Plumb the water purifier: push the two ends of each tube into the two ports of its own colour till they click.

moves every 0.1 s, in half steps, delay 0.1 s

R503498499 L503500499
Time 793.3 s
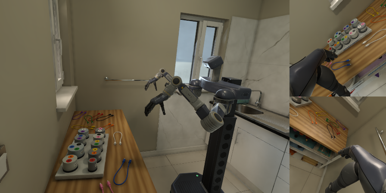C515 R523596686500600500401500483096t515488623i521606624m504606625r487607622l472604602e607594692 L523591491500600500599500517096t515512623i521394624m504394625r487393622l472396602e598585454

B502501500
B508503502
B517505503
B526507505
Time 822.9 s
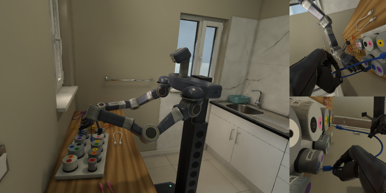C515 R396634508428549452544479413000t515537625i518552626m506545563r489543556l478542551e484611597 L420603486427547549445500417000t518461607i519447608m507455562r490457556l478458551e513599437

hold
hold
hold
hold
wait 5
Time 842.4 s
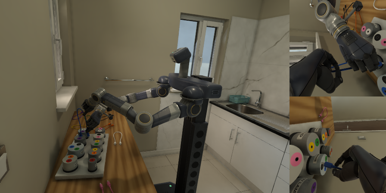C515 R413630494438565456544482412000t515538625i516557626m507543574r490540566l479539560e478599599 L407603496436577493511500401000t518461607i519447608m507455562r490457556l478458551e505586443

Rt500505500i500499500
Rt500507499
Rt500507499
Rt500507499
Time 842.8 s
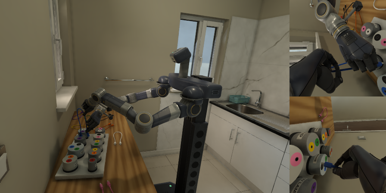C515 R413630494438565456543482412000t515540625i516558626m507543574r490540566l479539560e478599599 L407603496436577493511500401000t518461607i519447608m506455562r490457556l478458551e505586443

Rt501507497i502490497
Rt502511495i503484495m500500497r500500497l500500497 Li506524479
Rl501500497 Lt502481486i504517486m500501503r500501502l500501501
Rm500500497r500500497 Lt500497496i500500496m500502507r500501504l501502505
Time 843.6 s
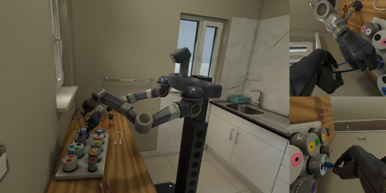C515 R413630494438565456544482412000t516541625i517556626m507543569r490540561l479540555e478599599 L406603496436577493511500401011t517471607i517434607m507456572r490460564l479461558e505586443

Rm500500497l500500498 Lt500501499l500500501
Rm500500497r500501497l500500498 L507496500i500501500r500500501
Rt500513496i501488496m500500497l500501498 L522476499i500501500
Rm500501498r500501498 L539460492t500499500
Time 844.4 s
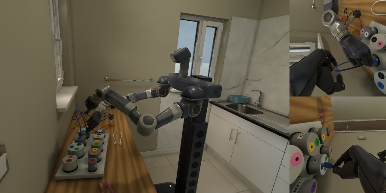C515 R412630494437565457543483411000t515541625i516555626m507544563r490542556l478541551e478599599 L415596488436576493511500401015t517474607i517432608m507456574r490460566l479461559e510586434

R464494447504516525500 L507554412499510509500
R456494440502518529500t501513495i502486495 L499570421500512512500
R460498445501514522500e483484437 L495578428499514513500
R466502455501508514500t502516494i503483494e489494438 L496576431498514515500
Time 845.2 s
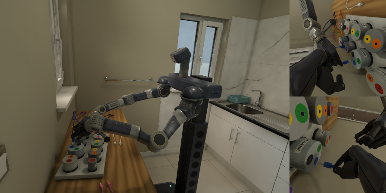C515 R396630475419550468533494406000t515542625i516555626m507545563r489543556l478542551e473596578 L414621456424565505494500400015t517474607i517432608m507456574r490460566l479461559e523604427

R503498502
hold
hold
hold
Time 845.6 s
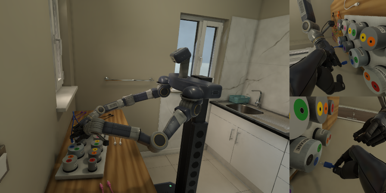C515 R396631474419549468533494406000t515541625i516556626m507545563r489543556l478542551e473597576 L414622455424564505493500400015t517474607i517432608m507456574r490460566l479461559e523604427

hold
L501498503
hold
hold
hold
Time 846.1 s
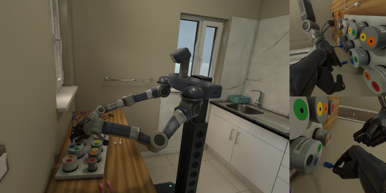C515 R396631474419550468533494406000t515541625i516556626m507545563r489543556l478542551e473597576 L414622455424564505493500400015t517474607i517432608m507456574r490460566l479461559e523604428

R503504499498500503500
R502514497494500506500
R501518498 L502498501
R502512501
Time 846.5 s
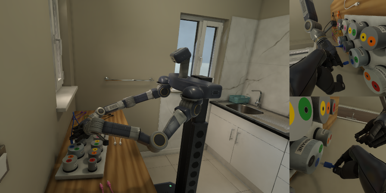C515 R395633474418547467533492406000t515541625i516556626m507545563r489543556l478542551e475600575 L414622455424564505493500400015t517474607i517432608m507456574r490460566l479461559e523604428

R502504501499502502500
hold
hold
hold
hold
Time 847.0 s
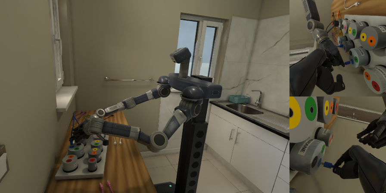C515 R395634473417546467533492406000t515541625i516556626m507545563r489543556l478542551e476603575 L414622455424564505493500400015t517474607i517432608m507456574r490460566l479461559e523604428

hold
R505496503
hold
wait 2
R502504501
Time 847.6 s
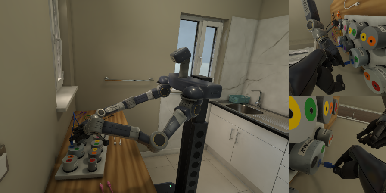C515 R395634474417546468533492406000t515541625i516556626m507545563r489543556l478542551e476603575 L414622455424564505493500400015t517474607i517432608m507456574r490460566l479461559e523604428

R502512501
R504514500
R503510502
R503510502t502515494i503485494
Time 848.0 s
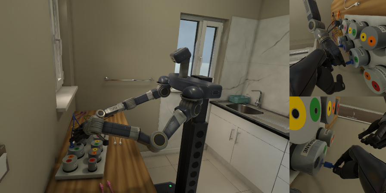C515 R395636473417546467533492406000t515541625i516556626m507545563r489543556l478542551e476604574 L414622455424564505493500400015t517474607i517432608m507456574r490460566l479461559e523604428

Rt502517493i503483493
Rt502520492i503481492
Rt502521491i504479491
R502508504t503524490i505475489
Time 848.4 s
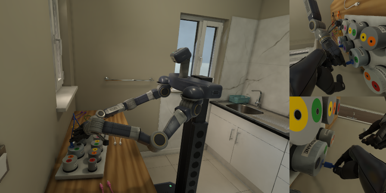C515 R395636473417545467533492406000t515542624i516556626m507545563r489543556l478542551e477605573 L414622455424564505493500400015t517474607i517432608m507456574r490460566l479461559e523604428

R504514505
R505520507
R505522507
R504526509
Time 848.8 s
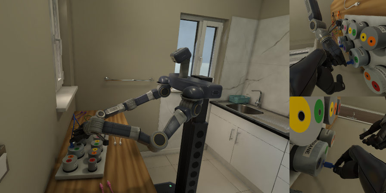C515 R395637474417545467533492406000t515543624i516556626m507545563r489543556l478542551e477606573 L414622455424564505493500400015t517474607i517432608m507456574r490460566l479461559e523604428

R503526506
hold
hold
R503532506
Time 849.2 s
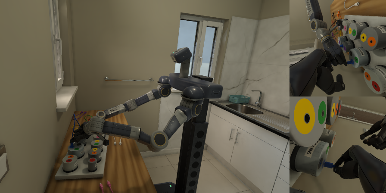C515 R396638474417544467533491406000t514544624i516556626m507545563r489543556l478542551e478607573 L414622455423564505493500400015t517474607i517432608m507456574r490460566l479461559e523604428

R502538508
R503540511
R502536513
R500534516
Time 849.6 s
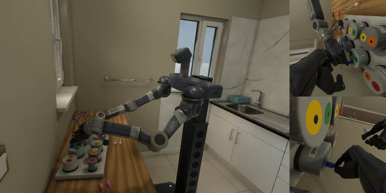C515 R395640475417544467533491406000t510545623i515558627m507545563r489543556l478542551e479609573 L414622455423564505493500400015t517474607i517432608m507456574r490460566l479461559e523604428

R498532520
hold
hold
R500528516
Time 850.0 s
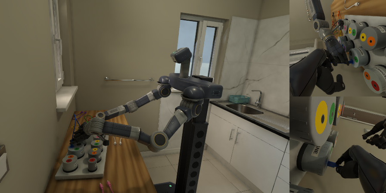C515 R395641475417544466533491406000t507548622i515561627m507545562r489543556l478542551e480610573 L414622455423564505493500400015t517474607i517432608m507456574r490460566l479461559e523604428

hold
R499526513
R502516508
R505506503e489484503
R506496497
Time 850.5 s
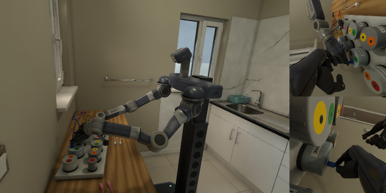C515 R395640475417545467533491406000t508548622i515561627m507545562r489543556l478542551e479609574 L414622455424564505493500400015t517474607i517432608m507456574r490460566l479461559e523604428

R508488493
R507488495t509518492
R508490498
hold
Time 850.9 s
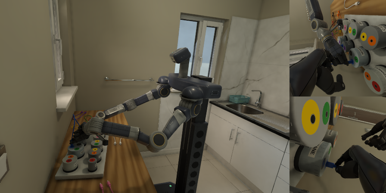C515 R395639474417546468532492406000t509547623i516558627m507545562r489543556l478542551e477606574 L413622455424564505493500400015t517474607i517432608m507456574r490460566l479461559e523604428

hold
Lt500497500i500503500
Rt507509496i503482492m500500502r500499502l500499501 Lt500495498i501506498m500500499r500500499
Rt506491500i501499497m500499506r500499503l501499503 Lt500498500i500502500m500501500r500499500
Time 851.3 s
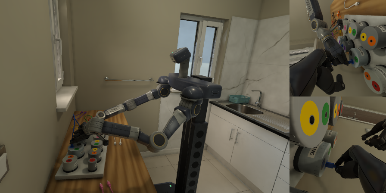C515 R396639474417546468532492406000t510547623i516557627m507545563r490543556l478542551e477606574 L414622455424564505493500400012t517472606i517434608m507456574r490460566l479461559e523604428

Rt505478502i499511499m500497508r500498508l501497506 Lt500494498i501506498m500500499r500500499l500500499
R506492501500498500500t505478501i499513499m499499508r500499505l501498507 Lt500501501i500499501m500500501r500500501l500500501
Rt502481500i499514500
Rt501493500i500506500m500501503r500500502l500500503 Ll500500501
